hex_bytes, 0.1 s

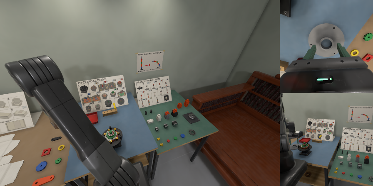R -398 692 440, 0 100 0, -68 0 -74, 72. Base. Camera 740, 0 58 81, 100 0 0

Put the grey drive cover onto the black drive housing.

7FB80285480080080058C800800800
